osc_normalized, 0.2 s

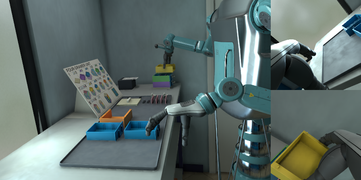R 269 -767 951, 20 -4 -98, -30 -96 -2, 96, tips 16 -17 121, 21 110 121, 5 110 125. L 388 243 883, 42 0 -91, -91 0 -42, 96, tips 15 12 123, 21 -106 124, 4 -106 125. Base. Camera 445 857 1184, 4 -97 -23, -100 -2 -9

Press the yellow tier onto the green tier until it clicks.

[0.000, 0.000, 0.000, 0.000, 0.000, 0.000, -1.00, 0.000, 0.000, 0.000, 0.000, 0.000, 0.000, 0.000, 0.000, 0.000, 0.000, 0.000, 0.000, 0.000, 0.000, 0.000, -1.00, 0.000, 0.000, 0.000, 0.000, 0.000, 0.000, 0.000, 0.000, 0.000, 0.000, 0.000, 0.000]
